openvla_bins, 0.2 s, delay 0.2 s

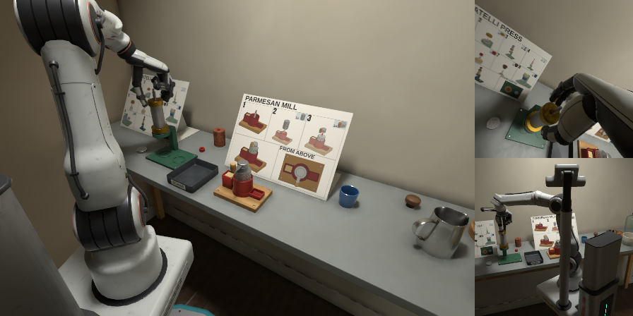R -320 -229 998, 1 87 50, 68 -37 63, 66, tips 21 23 177, 34 110 178, 9 110 178, -14 58 91, -31 56 82. Base. Camera 1388, -1 -86 -51

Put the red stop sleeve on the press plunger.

128 114 120 128 128 128 123 128 128 128 128 128 128 128 128 128 128 128 128 128 127 129 128 128 128
